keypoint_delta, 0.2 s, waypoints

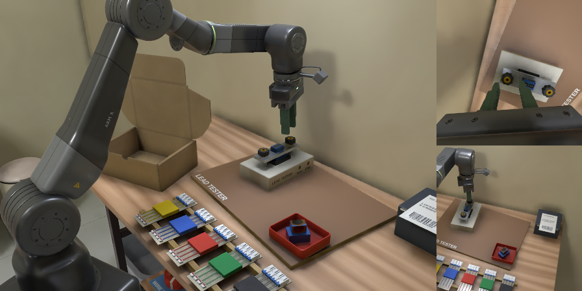R 163 438 1010, 5 100 3, -48 5 -87, 36. Camera 573, -2 43 90, 100 5 0

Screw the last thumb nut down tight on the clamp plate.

R471470481543483548513509490
